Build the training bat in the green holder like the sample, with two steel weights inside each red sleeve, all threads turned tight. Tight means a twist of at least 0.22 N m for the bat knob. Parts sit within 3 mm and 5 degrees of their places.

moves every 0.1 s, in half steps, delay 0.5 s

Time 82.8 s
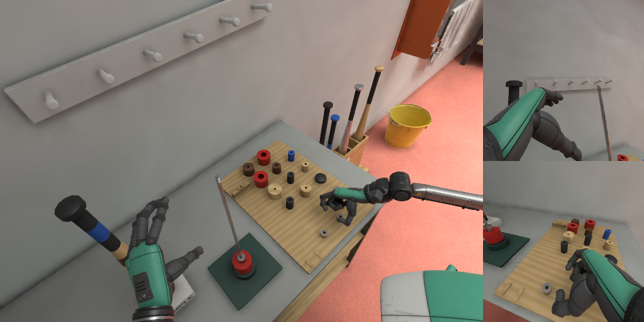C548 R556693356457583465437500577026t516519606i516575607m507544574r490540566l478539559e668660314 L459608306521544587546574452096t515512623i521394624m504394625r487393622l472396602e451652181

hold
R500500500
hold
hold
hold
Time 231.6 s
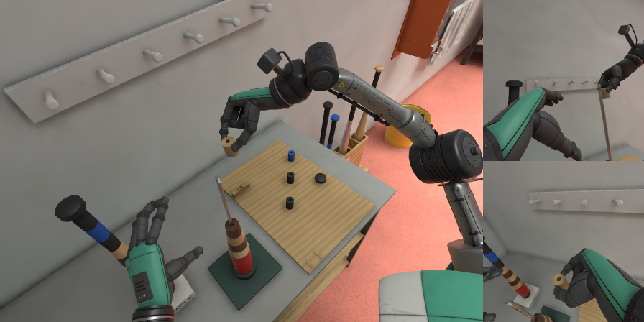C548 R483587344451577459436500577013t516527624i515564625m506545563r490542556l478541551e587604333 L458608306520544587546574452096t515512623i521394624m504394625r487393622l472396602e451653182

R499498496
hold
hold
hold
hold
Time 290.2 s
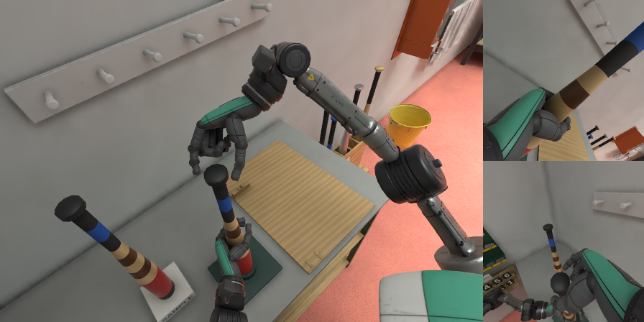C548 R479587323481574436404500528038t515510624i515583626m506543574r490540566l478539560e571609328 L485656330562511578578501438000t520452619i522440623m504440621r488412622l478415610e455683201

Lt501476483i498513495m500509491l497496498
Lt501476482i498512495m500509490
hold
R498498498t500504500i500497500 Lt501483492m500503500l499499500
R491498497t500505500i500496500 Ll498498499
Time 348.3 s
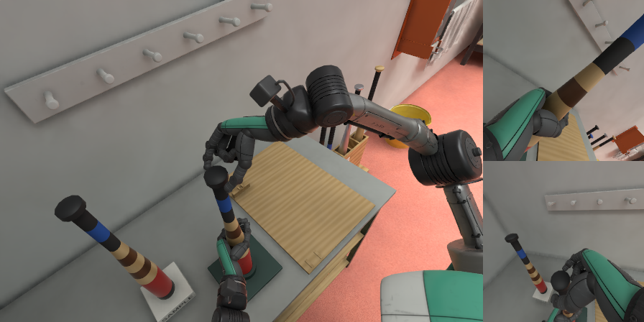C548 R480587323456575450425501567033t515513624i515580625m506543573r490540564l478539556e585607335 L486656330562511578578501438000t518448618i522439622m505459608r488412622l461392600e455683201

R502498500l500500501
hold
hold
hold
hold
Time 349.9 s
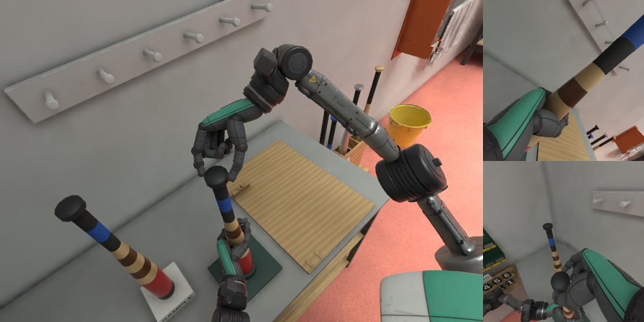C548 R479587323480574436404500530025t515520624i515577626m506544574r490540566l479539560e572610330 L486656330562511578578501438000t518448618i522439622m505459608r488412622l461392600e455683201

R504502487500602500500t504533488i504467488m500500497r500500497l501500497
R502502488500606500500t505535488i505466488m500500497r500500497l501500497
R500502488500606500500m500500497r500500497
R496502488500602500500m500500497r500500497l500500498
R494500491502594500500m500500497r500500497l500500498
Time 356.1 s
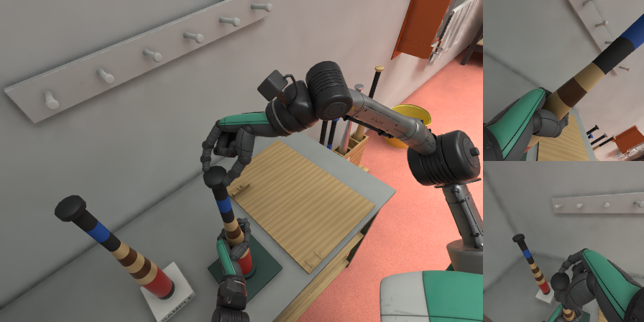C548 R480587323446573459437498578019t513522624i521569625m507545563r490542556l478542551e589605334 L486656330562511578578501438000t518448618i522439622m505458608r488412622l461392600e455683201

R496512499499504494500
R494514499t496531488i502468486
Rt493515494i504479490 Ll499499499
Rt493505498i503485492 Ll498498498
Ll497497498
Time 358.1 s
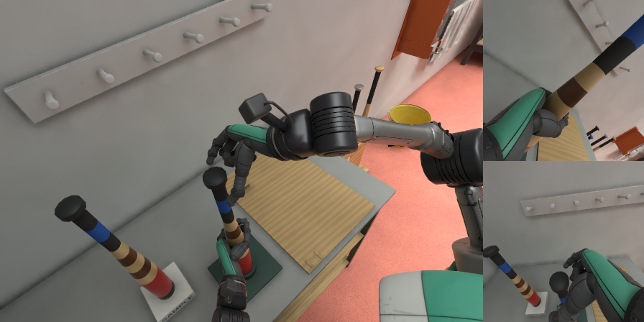C548 R479588323437574476464500593063t508487619i515587625m506543574r490541566l478539560e589599329 L486656330561511578579501438000t518448618i522440622m505459608r488412622l457390598e455684202

hold
hold
hold
R499500496t500503500i500494501
R499500492
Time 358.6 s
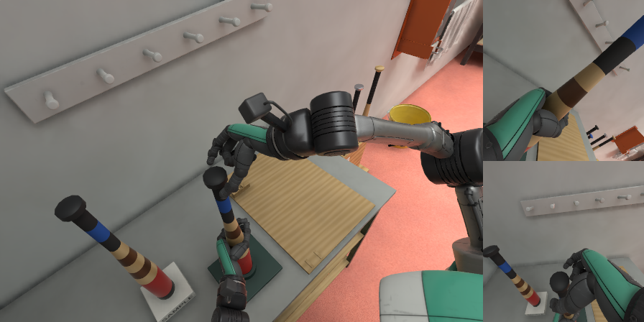C548 R480588322437574476464500593043t515507625i515586625m506543574r490541566l478539560e589599329 L486656330562511578578501438000t518448618i522440622m505459608r488412622l457390598e455683201

Ri500495500
R498500498500494500500t500503500
R497500505498468500500
R495500509498440498500t500503500
R494500511500416498500t501503500i501495500m500500499l501500499
R491498510500404500500t500501500i500501500m501500500l501500500
R489498508498406502500t500501500
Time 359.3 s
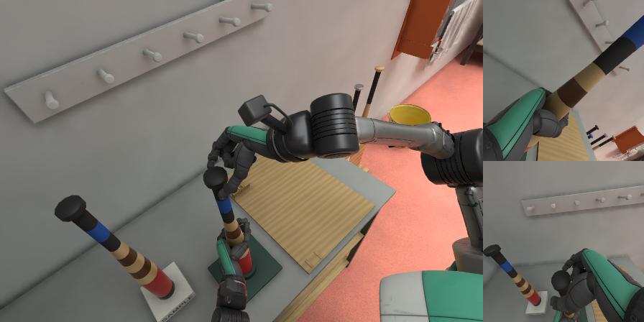C548 R479588321438574475463499593037t514510625i515580625m506543574r490541566l478539560e589599329 L486656330562511578578501438000t518448618i522440622m505459608r488412622l457390598e455683201

R489498506498420502500
R492500501500452502500m499500500
Rm499500500
hold
R502500502500500500500
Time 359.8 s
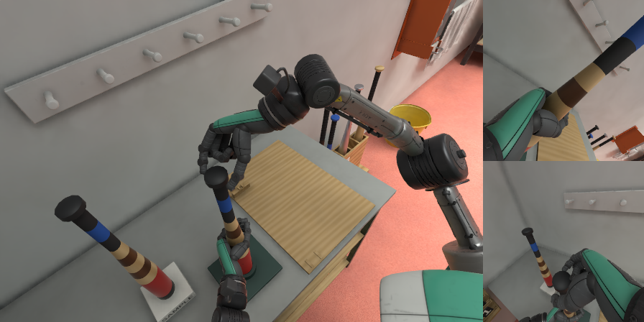C548 R479588322468574441412501548033t515513625i515580625m507543574r490541566l479539560e579610334 L486656330562511578578501438000t518448618i522440622m505459608r488412622l457390598e455683201

R500500502
hold
hold
hold
hold
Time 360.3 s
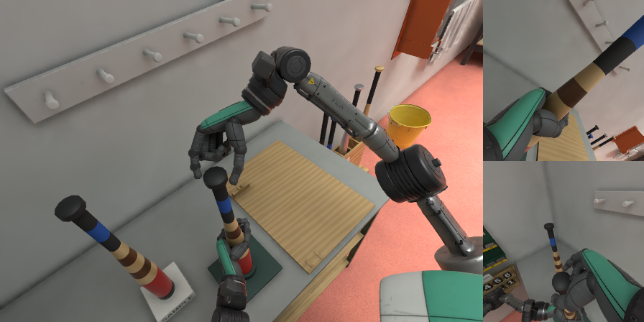C548 R479588322481574436404500528033t515513625i515581625m506543574r490541566l479539560e572610330 L487656330562511578578501438000t518448618i522440622m505459608r488412622l457390598e455683201

hold
R500500502t500504500i500495500
R503500504t500505500
Rt500505500i500495500
R500500502500502500500t500505500i500495500
Rt500504500i500499500
R500500500500504500500t500504500
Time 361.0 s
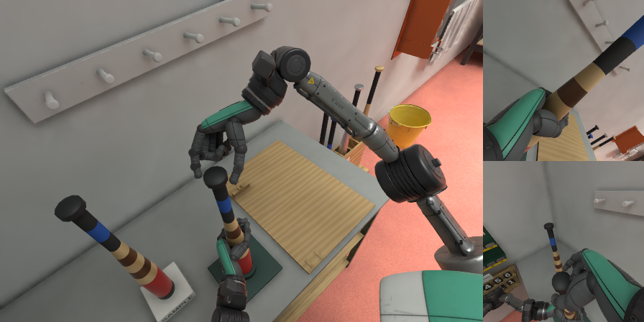C548 R479588322481574436404500528033t515514625i515580625m506543574r490541566l479539560e571610330 L486656330562511578578501438000t518448618i522440622m505459608r488412622l457390598e455683201

R502500500500514500500t501506499i501492499
R504500497500528500500t501519495i502478495m500500497r500500498l500500498
R506500497500542500500t503530490i504467489r500500497l500500497
R506500497500548500500t504533488i505465487m500500497r500500497
R505502495500546500500t504534488i505464487m500500497r500500497l501500497
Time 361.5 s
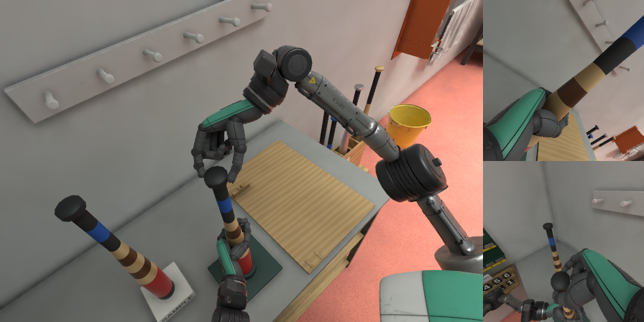C548 R479588323480574436404500529025t515520625i515576626m506543574r490541566l479539560e572610330 L486656330562511578578501438000t518448618i522440622m505459608r488412622l457390598e455683201

R503502495500540500500m500500497r500500497
R502500498500524500500m500500497r500500497l501501498
Rm501500497r500500497l500500498e510488496
hold
Rt504533488i498463485m500500497r500501497l500500498
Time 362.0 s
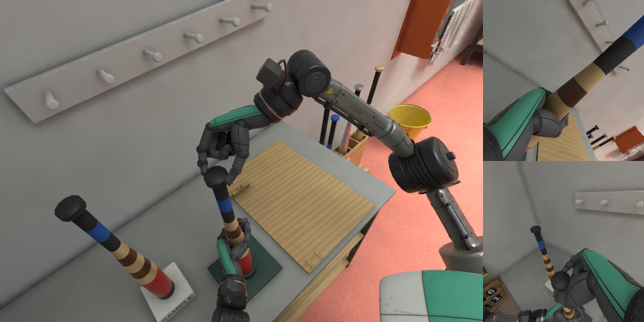C548 R479588323462574445417500556021t515522624i514573625m506543571r490540563l479539557e583609335 L487656330562511578578501438000t518448618i522440622m505459608r488412622l457390598e455683201

hold
R500498500502506502500
R500498498502520502500t505533488m500501498r499501499l500501499
R502498498502534502500
R503498495500544502500
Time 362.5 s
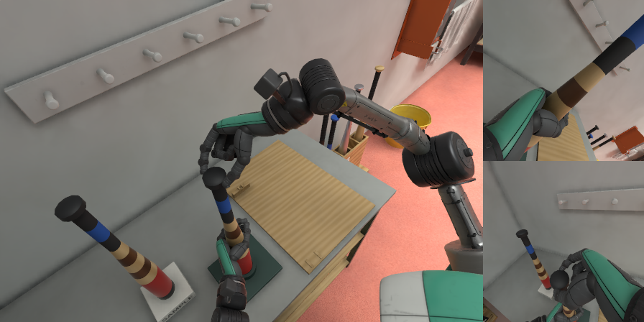C548 R479588323455574450426501568020t515523624i522574626m507543566r490540559l479539553e586607335 L486656330562511578578501438000t518448618i522440622m505459608r488412622l457390598e455683201

R503498495500548500500t505533488i501464486m500501500r500502499l500501499
R503498495502546500500
R501500496502536500500
R502500498500520500500t506535488i506466488
R500500500
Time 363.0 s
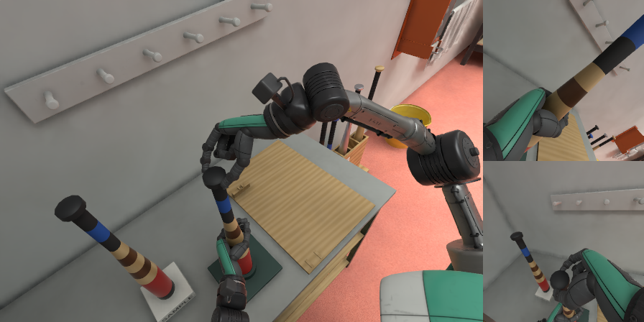C548 R479588323447574459438500579021t516523624i519574626m506544563r490542556l478540551e589604333 L486656330562511578578501438000t518448618i522440622m505459608r488412622l457390598e455683201

hold
hold
hold
R500500498500516500500t504535487
R501500496500532500500
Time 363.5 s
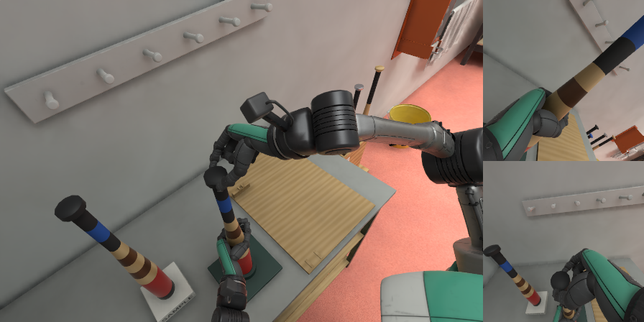C548 R480588322437574476464500593022t516522624i514573625m506545563r490543556l478541551e590599329 L487656330562511578578501438000t518448618i522440622m505459608r488412622l457390598e455683201

R501500494500544498500
R499500494500548498500
R499500494500546500500
R499500496500540500500
R500500498500526500500
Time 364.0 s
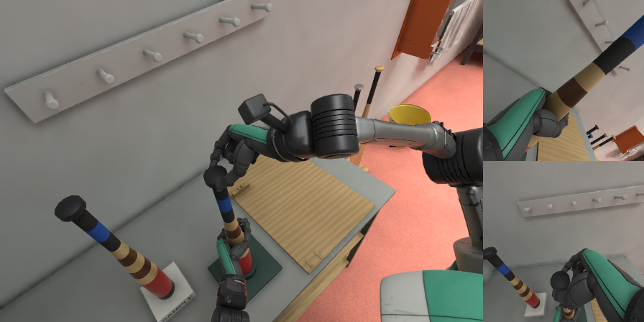C548 R480588322435574483474499596022t517522624i515573625m506545563r490543556l478541551e589597327 L486656330562511578578501438000t518448618i522440622m505459608r488412622l457390598e455683201

hold
hold
hold
hold
R498500498498514500500
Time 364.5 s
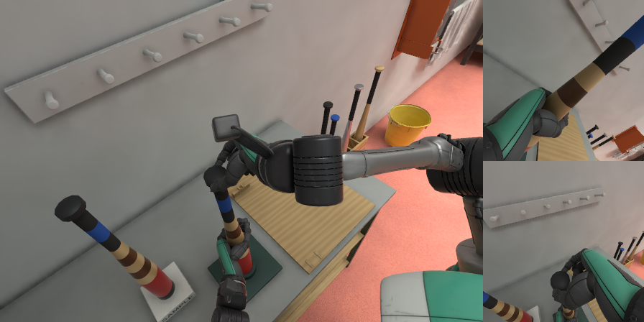C548 R480588322433574506508499600022t516522624i515573625m506545563r490543556l478541551e583591317 L487656330562511578578501438000t518448618i522440622m505459608r488412622l457390598e455683201

R497502496498530500500t503535487i505466487
R497502494500544500500
R495500495500550500500
R495498497502548500500i498465486 Ll499499499
R497496496502540500500e445510448 Ll497498497
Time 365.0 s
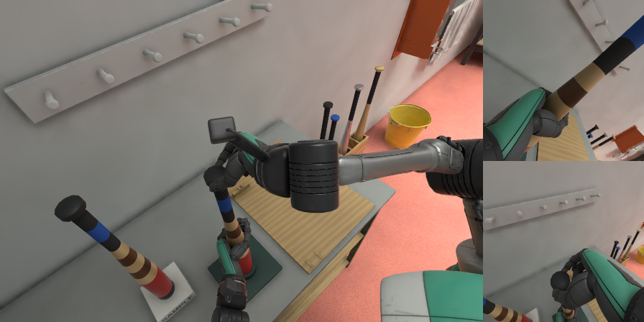C548 R480588322433574508512500599022t516522624i515573625m506545563r490543556l478541551e582590316 L487656330562512578578501438000t518448618i522440622m505459608r488412622l457390598e455683201

R500498498502524500500 Ll496497497
Rt506535488i506466488 Lm500503498l496497496
Ll496497496
hold
Ri499465486
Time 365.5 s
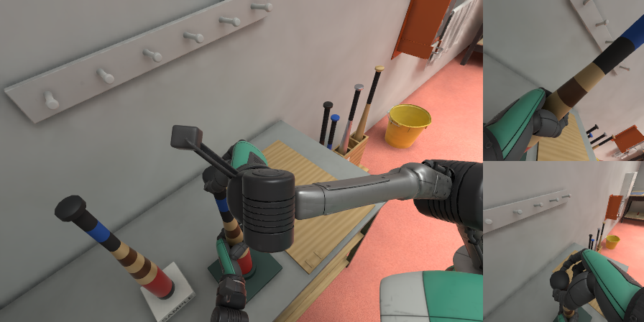C548 R480587321441574532548500588022t515522624i514572625m506545563r490543556l478541551e570590302 L487656330562512577578500437000t518448618i522440622m505459608r488412622l457389597e455683202

hold
hold
Rt505536487i506467488
hold
Rt504528492i504475492
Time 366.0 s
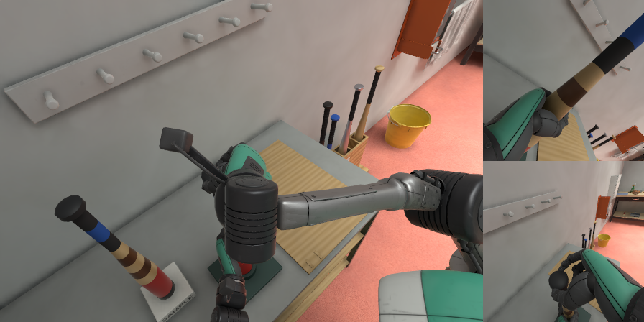C548 R480588321442574534552501586022t518521624i520572626m506545563r490543556l478541551e568590301 L486656330562511577578500437000t518447618i522439622m505458608r488412622l453389596e455683202

R500502500t501510498i501491498
R500502500500496500500t500499500i499500500
R502502502500476500500t500499500i500501500
R503502506498452500500t500499500i500502500
R506502511498430500500t499499500i500502500
R504500512498414500500t499495499i500506500m500499502r500499501l500499501
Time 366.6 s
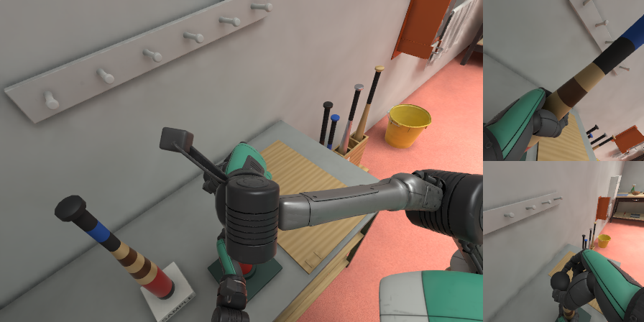C548 R480588321442574535552500586023t516521624i514572625m506545563r490543556l478541551e568590301 L487656330562511578578501438000t518447618i522439622m505458608r488412622l453388596e455683202

R502498510500402500500t499493499i501508500m500499505r500499502l500499503
R498498511500396500500t499496500i501505500m500498507r500499505l501498506
R496498513500394500500t499499500i500501500m500499507r500497505
R494496513498394500500t499501500i500499500m500500506r500498506
R494496511498398502500r500499505l500500502
